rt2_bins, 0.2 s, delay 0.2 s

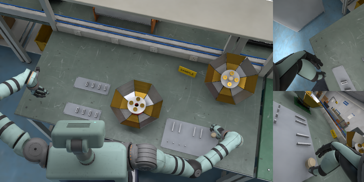R 238 -660 50, 0 0 -100, 90 43 0, 38, tips 12 14 105, 20 65 106, 5 65 105. L 429 319 217, -1 -59 -80, 15 -80 59, 16, tips 13 -25 105, 20 -54 105, 6 -54 106. Base. Camera -234 -222 1718, 41 1 -91, 0 -100 -1

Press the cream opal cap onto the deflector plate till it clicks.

0 128 128 124 128 128 128 133 128 128 128 128 128 128 128 128 128 128 128 128 128 128 128 202 128 128 128 128 128 128 128 128 128 128 128 128
